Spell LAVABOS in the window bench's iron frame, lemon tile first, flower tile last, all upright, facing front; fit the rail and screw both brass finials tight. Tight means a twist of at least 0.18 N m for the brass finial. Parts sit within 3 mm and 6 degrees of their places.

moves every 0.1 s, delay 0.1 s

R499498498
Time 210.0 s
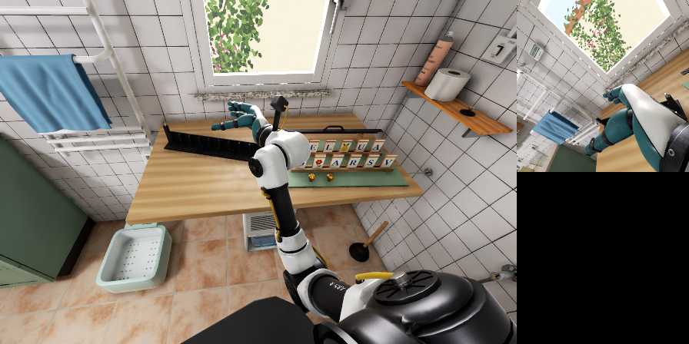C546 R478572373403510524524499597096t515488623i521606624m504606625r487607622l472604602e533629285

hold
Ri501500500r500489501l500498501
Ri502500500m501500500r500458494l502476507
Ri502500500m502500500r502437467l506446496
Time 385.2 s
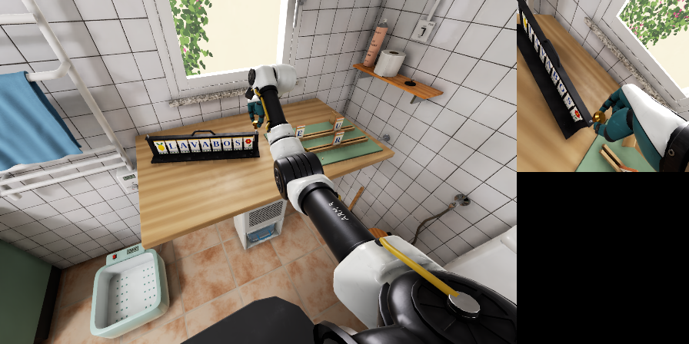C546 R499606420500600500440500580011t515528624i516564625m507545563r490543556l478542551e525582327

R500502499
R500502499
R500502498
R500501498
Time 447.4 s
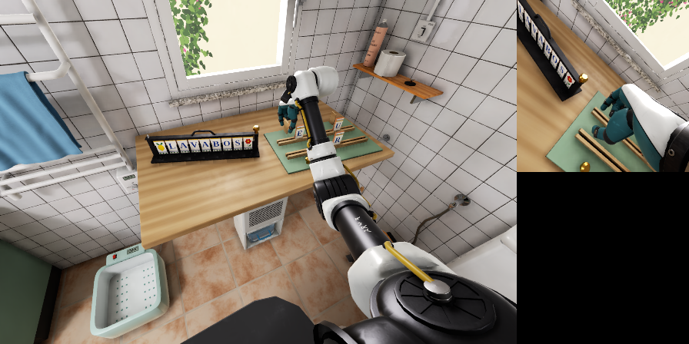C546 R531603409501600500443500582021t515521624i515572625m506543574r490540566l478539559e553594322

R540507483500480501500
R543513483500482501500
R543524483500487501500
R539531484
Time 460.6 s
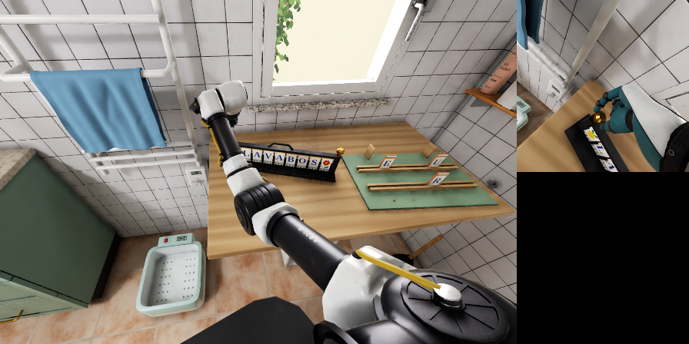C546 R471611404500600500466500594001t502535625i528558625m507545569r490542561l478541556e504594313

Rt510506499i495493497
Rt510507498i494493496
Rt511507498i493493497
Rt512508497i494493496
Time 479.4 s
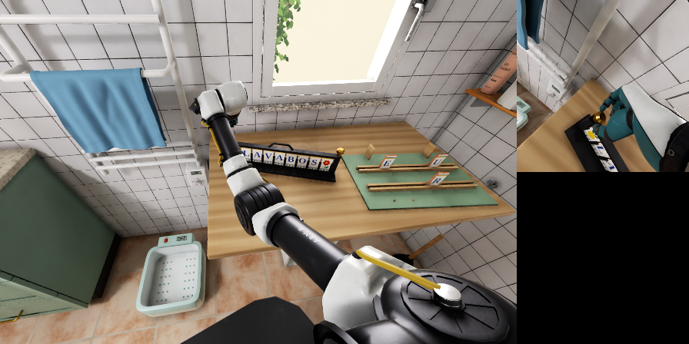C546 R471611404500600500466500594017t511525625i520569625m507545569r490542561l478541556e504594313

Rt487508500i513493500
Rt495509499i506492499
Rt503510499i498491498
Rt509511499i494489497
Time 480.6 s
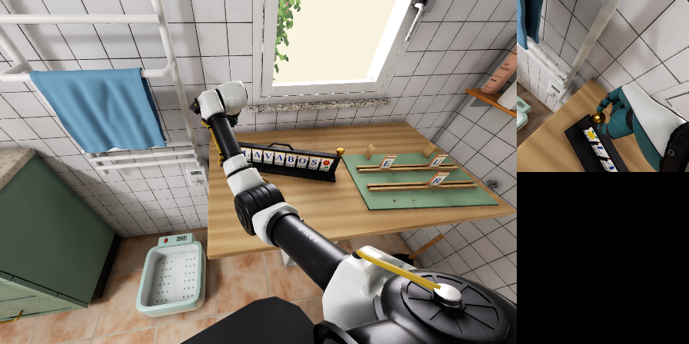C546 R471611404500600500466500594009t508530625i521563625m507545569r490542561l478541556e504594313

Ri496490497
R499498498t505500500i497501500
Rt502498500i498503500
Rt501496500i499505500
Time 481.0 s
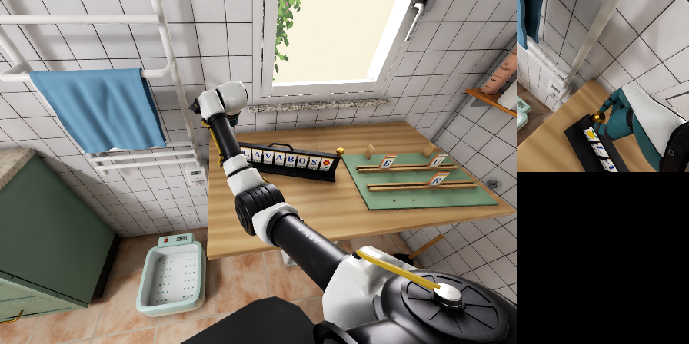C546 R471611404500600500466500594013t514527625i515566625m507545569r490542561l478541556e504594313

Rt499497500i502503500
Rt493499500i507501500
Rt487503500i512497500
Rt486507499i514494499
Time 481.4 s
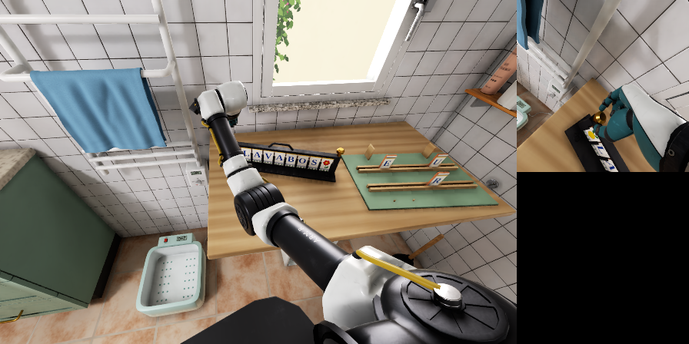C546 R471611404500600500466500594016t508525625i522568625m507545569r490542561l478541556e504594313

Rt491508499i509492499
Rt499509500i501491499
Rt506511499i495489498
Rt509512499i493489497
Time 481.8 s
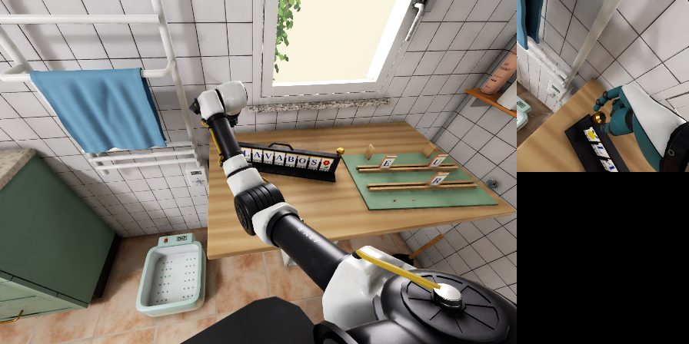C546 R471611404500600500466500594002t500534625i529558624m507545569r490542561l478541556e504594313

Rt510507499i495493498
hold
Rt511506499i495493497
Rt511507498i494493497
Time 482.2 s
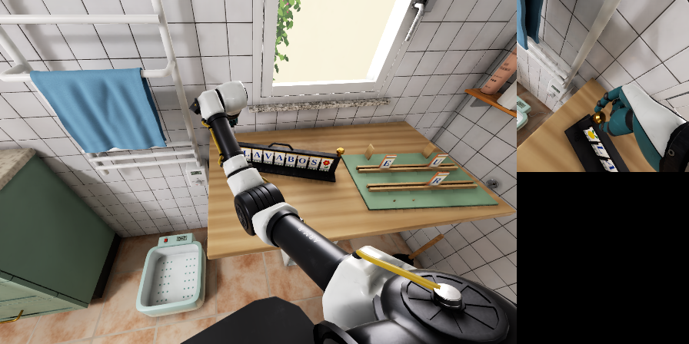C546 R471611404500600500466500594004t503533625i527559625m507545569r490542561l478541556e504594313

Rt512508498i494493497
Rt512509497i494492496
Rt511510497i495492497
Rt510511497i495491497
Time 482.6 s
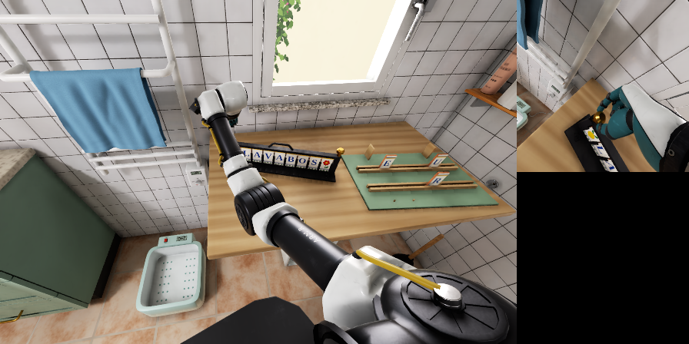C546 R471611404500600500466500594010t510529625i519563625m507545569r490542561l478541556e504594313

hold
Rt503499500i497502500
Rt502496500i500505500
Rt501496500
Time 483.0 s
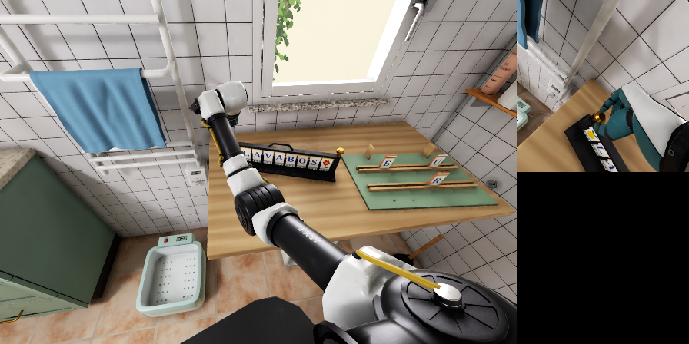C546 R471611404500600500466500594014t515526625i515566625m507545569r490542561l478541556e504594313

Rt496498500i505503500
Rt489502500i510499500
Rt485506500i514495500
Rt487508499i511493500
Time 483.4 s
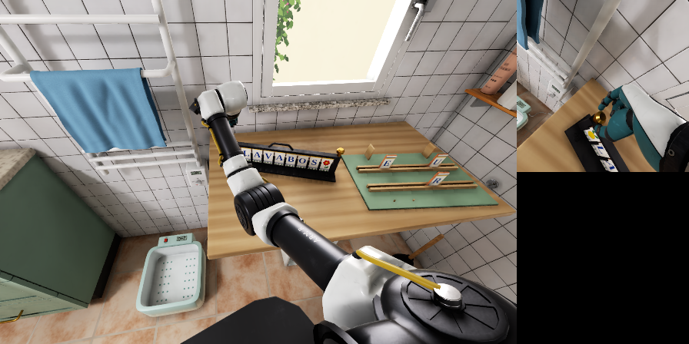C546 R471611404500600500466500594014t505526625i526567625m507545569r490542561l478541556e504594313

Rt496509499i505492499
Rt504510499i497490498
Rt509511499i493488497
Rt510507500i494492498
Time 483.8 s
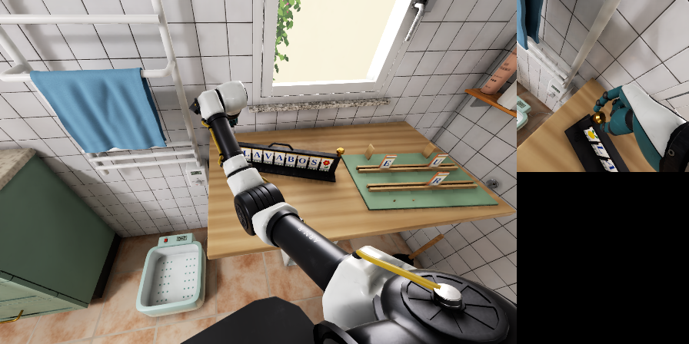C546 R471611404500600500466500594002t501535624i529558625m507545569r490542561l478541556e504594313

Rt510507500
Rt511507499i496493497
Rt511507498i495493497
Rt512507498i494493497
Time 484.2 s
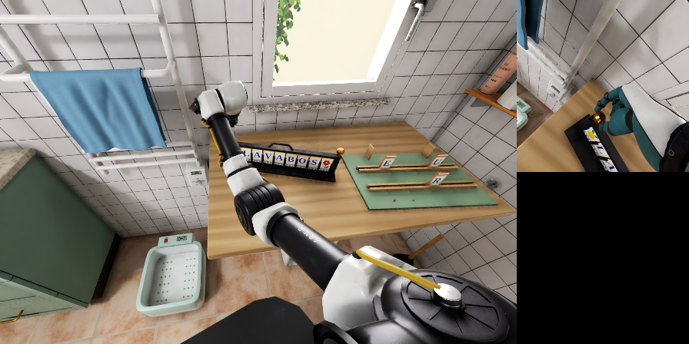C546 R471611404500600500466500594005t504533625i526560625m507545569r490542561l478541556e504594313

Rt512508498i494492497
Rt511509497i494492496
Rt510511497i495491497
R499499498t509512497i496490497
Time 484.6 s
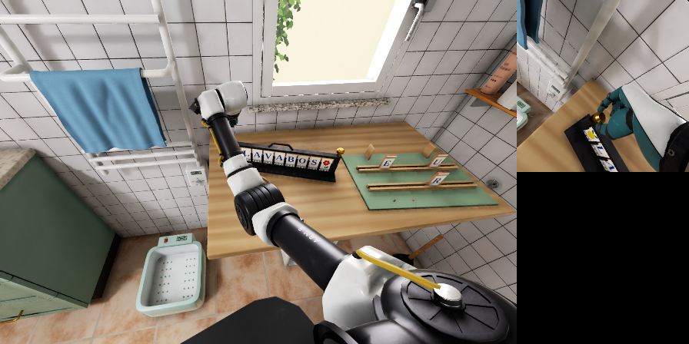C546 R471611404500600500466500594010t511529625i518564625m507545569r490542561l478541556e504594313

Rt504500500i497501500
Rt502497500i498503500
Rt502496500i500505500
Rt498497500i503503500
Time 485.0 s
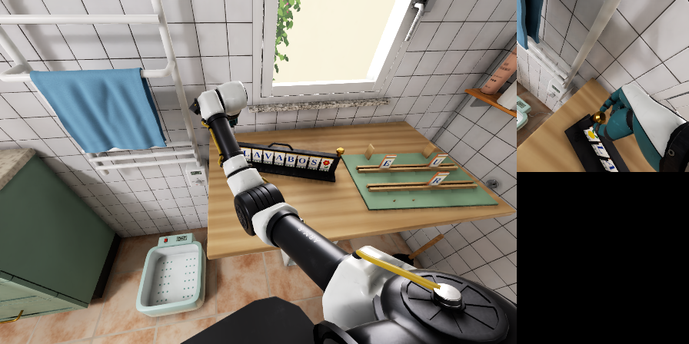C546 R471611404500600500466500594015t515526625i515567625m507545569r490542561l478541556e504594313

Rt492500500i509501500
Rt486504500i513496500
Rt486507499i513493499
Rt492508499i507492499
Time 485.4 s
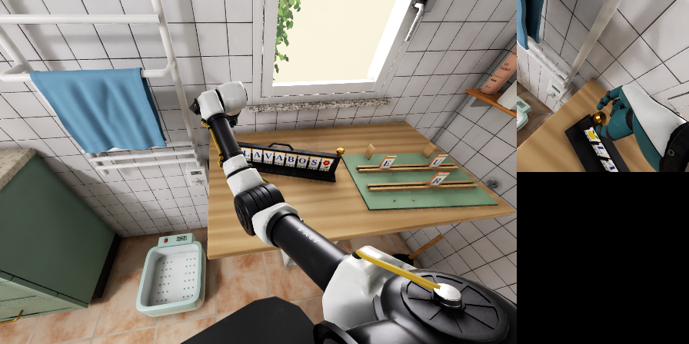C546 R471611404500600500466500594012t502528625i529565625m507545569r490542561l478541556e504594313

Rt501510499i500491499
Rt507511499i494489498
Rt509511499i493489497
Rt510507500i495493498
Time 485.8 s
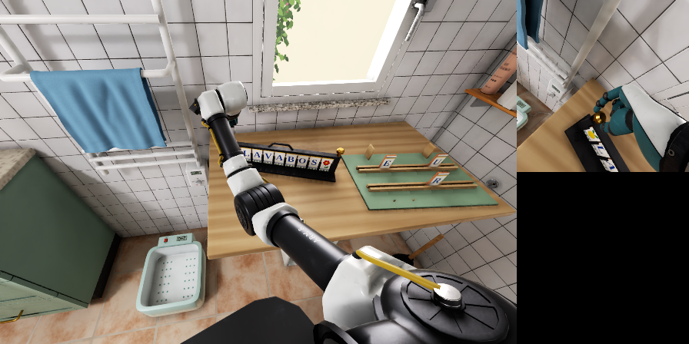C546 R471611404500600500466500594002t501535624i528558625m507545569r490542561l478541556e504594313

hold
Rt511507499i495494497
Rt511507498i494493497
Rt512508497i493493496
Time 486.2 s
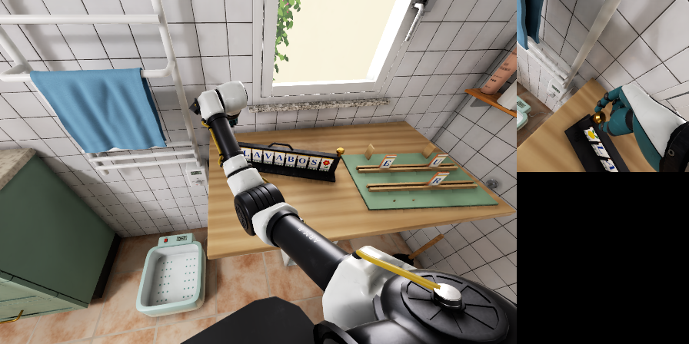C546 R471611404500600500466500594006t504532625i525561625m507545569r490542561l478541556e504594313

Rt512509497i494492497
Rt512510497i495491497
Ri496491497
Rt509513497
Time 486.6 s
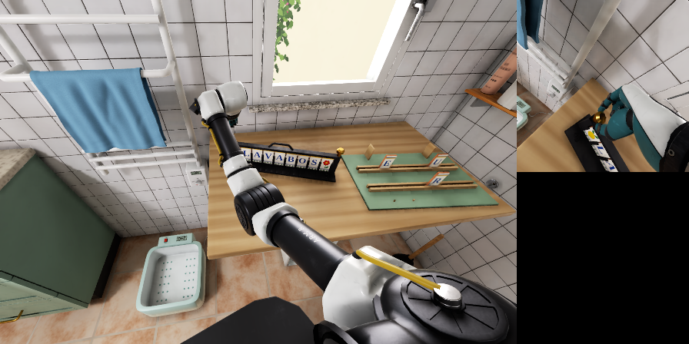C546 R471611404500600500466500594011t512528625i517564625m507545569r490542561l478541556e504594312

Rt503499500i498503500
Rt502496500i499505500
Rt500496500i501505500
Rt494498500i506502500
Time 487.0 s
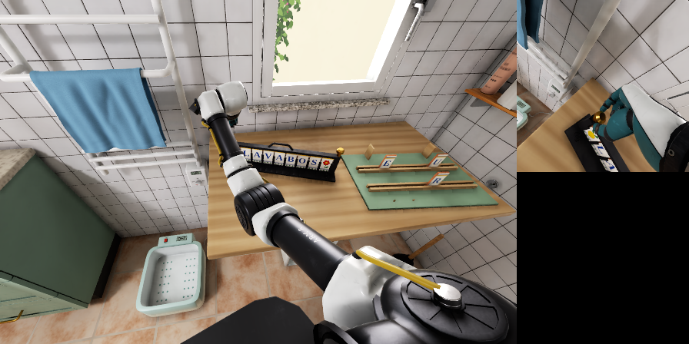C546 R471611404500600500466500594017t515525625i515568625m507545569r490542561l478541556e504594313

Rt488503500i512498500
Rt485507500i513494500
Rt490508499i510492499
Rt498509499i503492499
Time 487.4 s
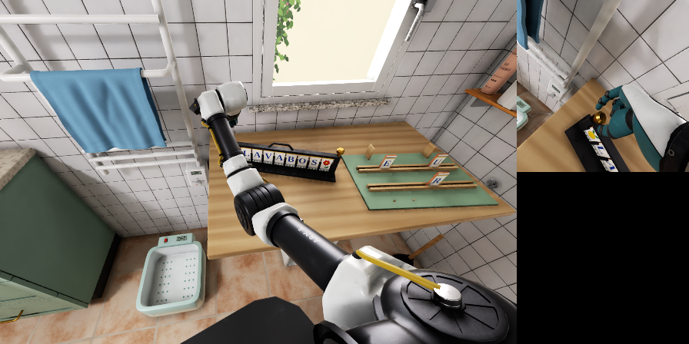C546 R471611404500600500466500594009t500530625i530563625m507545569r490542561l478541556e504594313

Rt505510499i496490498
Rt509511499i493489497
Rt510507500i495492498
Ri496493498
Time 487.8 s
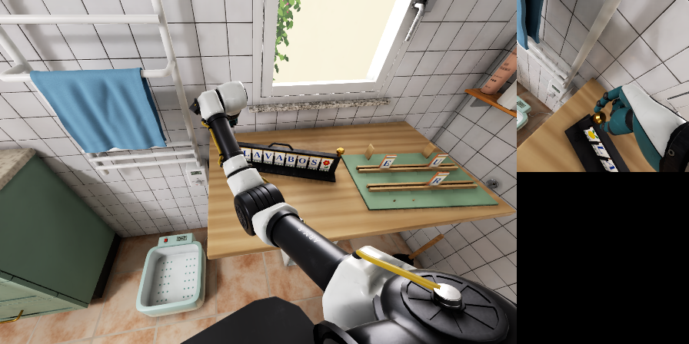C546 R471611404500600500466500594002t502535625i528558625m507545569r490542561l478541556e504594313

Rt510506499i495493497
Rt510507498i494493497
Rt512507498i494493497
Rt512509497i494492496
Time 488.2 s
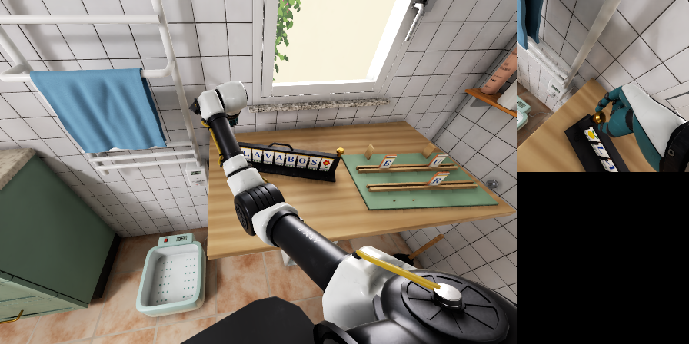C546 R471611404500600500466500594007t505531625i524561625m507545569r490542561l478541556e504594313

Rt512510497i495492497
Ri495491497
Rt509512497
Rt504500500i497501500
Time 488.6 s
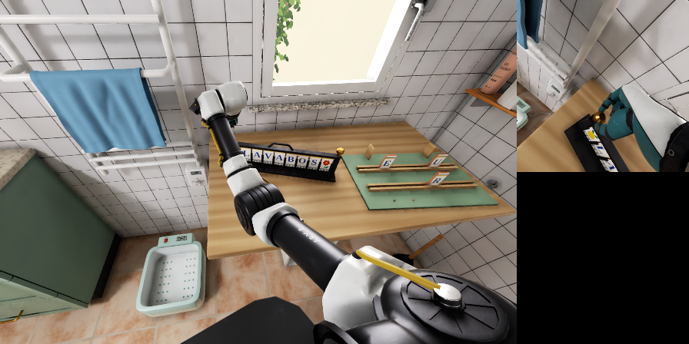C546 R471611404500600500466500594011t513529625i516564625m507545569r490542561l478541556e504594313

Rt502497500i499504500
Rt501496500i500505500
Rt497497500i504503500
Rt490500500i509500500
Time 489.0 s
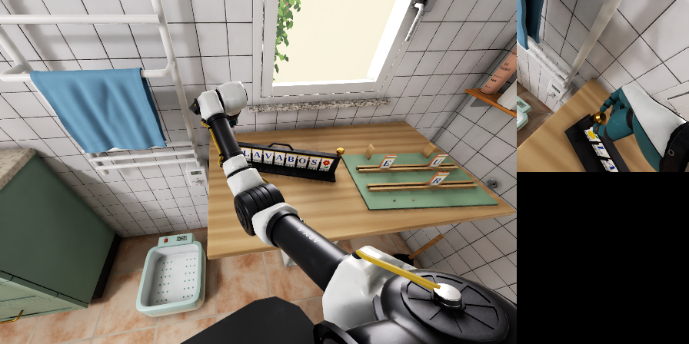C546 R471611404500600500466500594017t514525625i516569625m507545569r490542561l478541556e504594313

Rt486505500i514495500
Rt487508499i513493499
Rt494509499i506492499
Rt502510499i498491498
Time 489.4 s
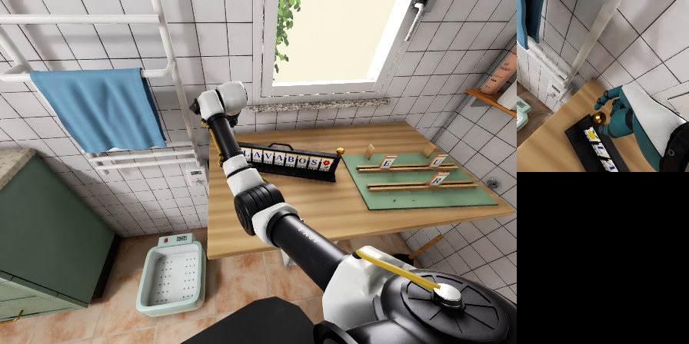C546 R471611404500600500466500594007t499531625i532562625m507545569r490542561l478541556e504594313

Rt508511499i493489498
Rt511508500
hold
Rt510507499i495493497
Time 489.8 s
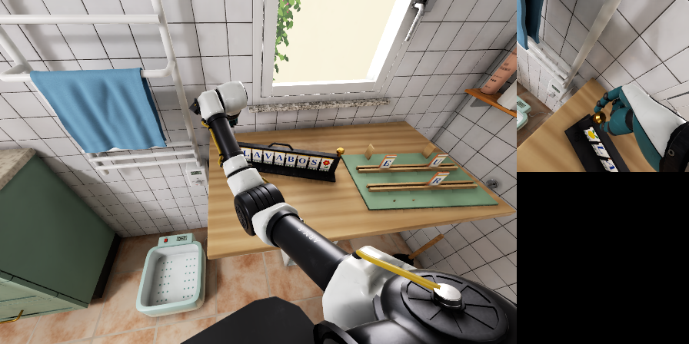C546 R471611404500600500466500594003t502534625i528559625m507545569r490542561l478541556e504594313

Rt510507499
Rt511507498i494493497
Rt512508498i494493497
Rt512509497i493493497
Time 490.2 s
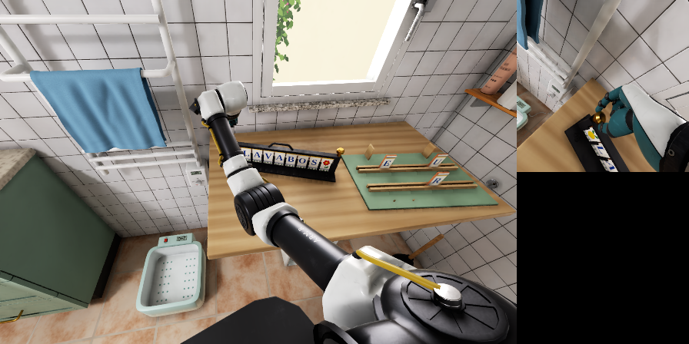C546 R471611404500600500466500594008t506530625i523561625m507545569r490542561l478541556e504594313

Rt512511497
Ri496490497
Rt505500500i497501500
Rt503498500i498503500
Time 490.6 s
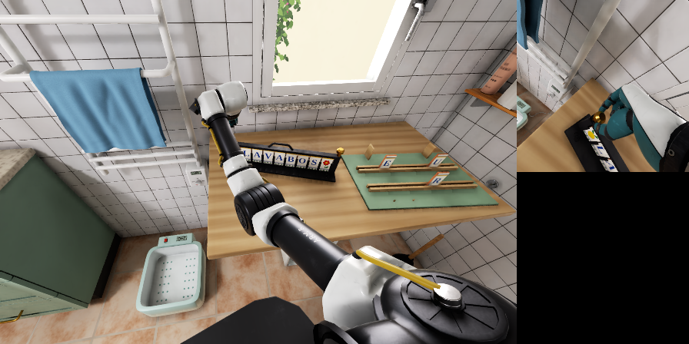C546 R471611404500600500466500594012t514528625i516564625m507545569r490542561l478541556e504594313

Rt501496499i499505499
Rt499497499i502504499
Rt493499500i507501500
Rt487503500i512497500
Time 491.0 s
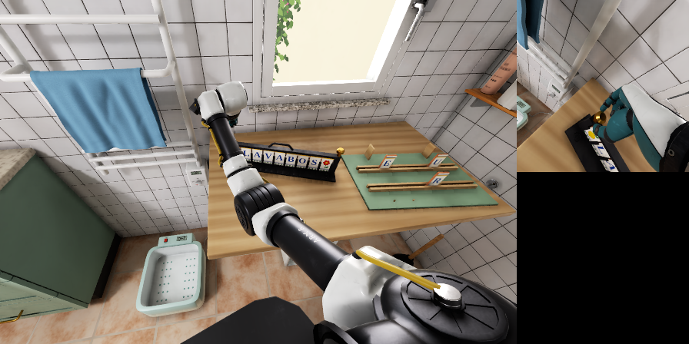C546 R471611404500600500466500594018t512524625i518569625m507545569r490542561l478541556e504594312

Rt486507500i514493500
Rt491508500i509493500
Rt499509500i501492500
Rt507511499i495489498
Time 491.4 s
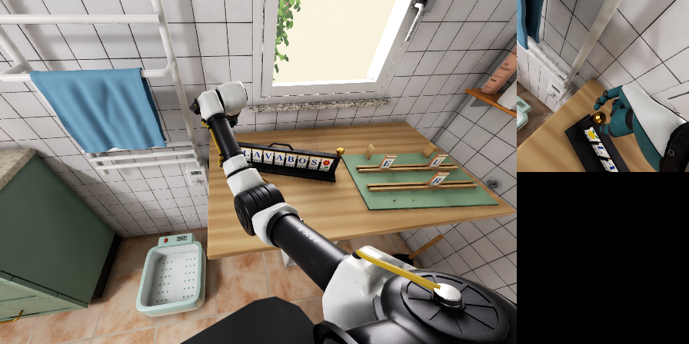C546 R471611404500600500466500594006t499532625i531561625m507545569r490542561l478541556e504594313

Rt509512499i493488497
Rt509507500i495493498
Rt510506499
Rt510506499i495494497
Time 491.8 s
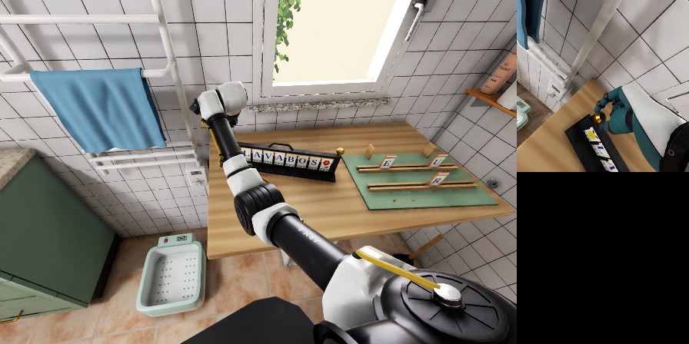C546 R471611404500600500466500594003t502534625i527559625m507545569r490542561l478541556e504594313

Rt511507498i495493497
Rt511508497i494493496
Rt512509497i494492496
Rt511510497i494492497
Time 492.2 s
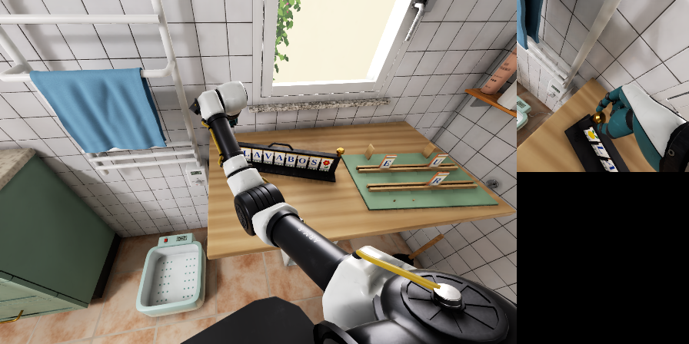C546 R471611404500600500466500594009t508530625i521562625m507545569r490542561l478541556e504594312

Rt510511497
Rt509512497i498490497
Rt504499500i498502500
Rt502496500i498505500
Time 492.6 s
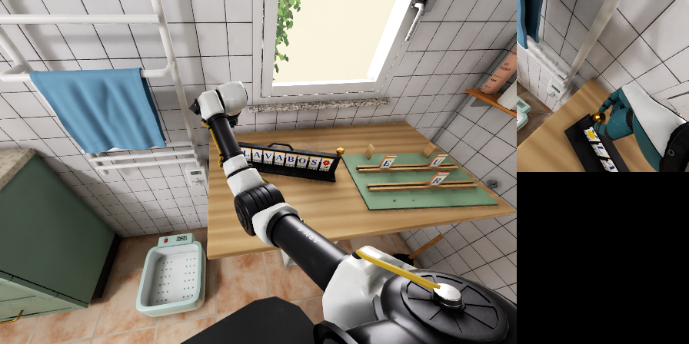C546 R471611404500600500466500594012t514528625i516564625m507545569r490542561l478541556e504594312

R499498498i500505500
Rt495498500i504503500
Rt489502500i511499500
Rt485506500i514494500
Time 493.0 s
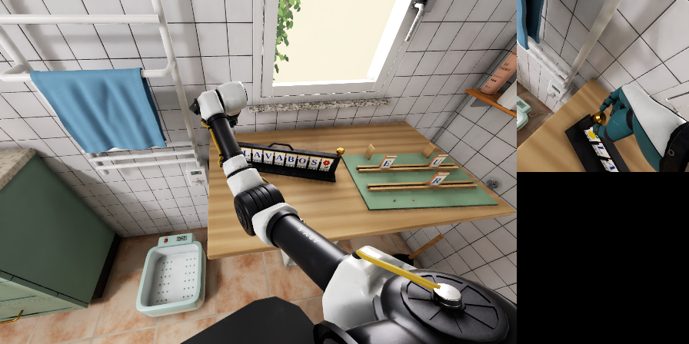C546 R471611404500600500466500594017t510525625i521569625m507545569r490542561l478541556e504594312

Rt488507500i512493500
Rt496508499i504492499
Rt505510499i497490498
Rt509512499i493488497
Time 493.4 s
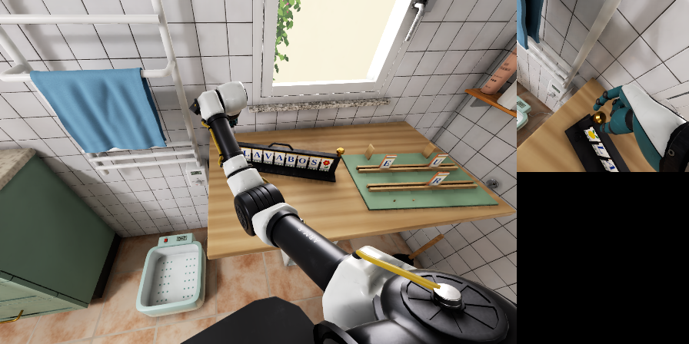C546 R471611404501600500466500594003t500534625i530559625m507545569r490542561l478541556e504594312

Rt510507500i494492498
hold
Rt510507499i495493497
Rt511507498i495493497
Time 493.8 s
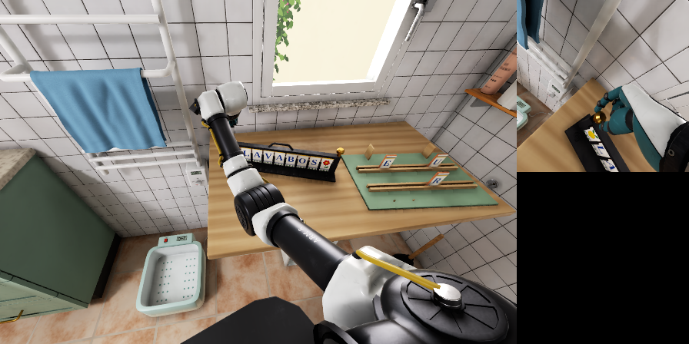C546 R471611404500600500466500594004t503533625i527559625m507545569r490542561l478541556e504594313

Rt511508498i494493497
Rt512509497i494493496
Rt512510497i494492496
Rt511511497i495491497
